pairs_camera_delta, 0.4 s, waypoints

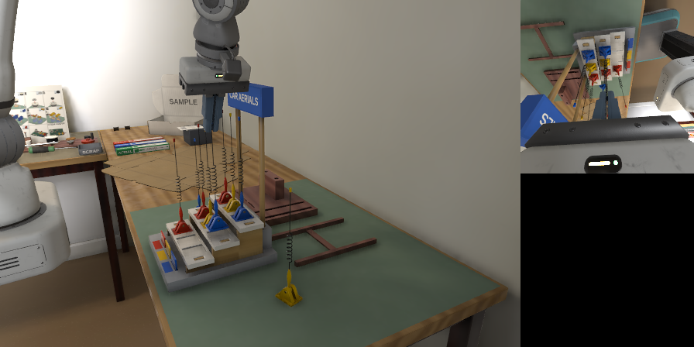R -91 -91 672, -15 77 62, -90 15 -41, 3. Base. Camera 431, -1 -95 -33

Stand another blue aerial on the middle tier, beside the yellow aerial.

position x=+2 y=+8 z=+11 rotation rx=+0.2 ry=+0.1 rz=-0.1 grip=-3 | base forward=+0 left=+0 turn_left=+0.0
